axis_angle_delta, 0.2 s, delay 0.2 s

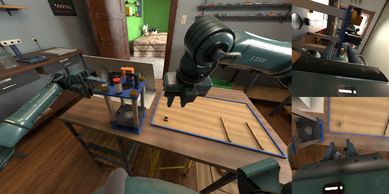R 344 -182 202, 29 -6 -95, -22 -98 0, 37. L 482 60 217, -44 -90 0, -1 0 100, 42. Base. Head -13 38. Camera 113 -20 433, 77 -18 -61, -23 -97 0

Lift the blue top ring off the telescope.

right position: 0.0 0.0 0.0
left position: -1.6 -3.4 0.0; rotation: 0.18 -0.22 0.96 0.1
base: 0.0 0.0 0.0
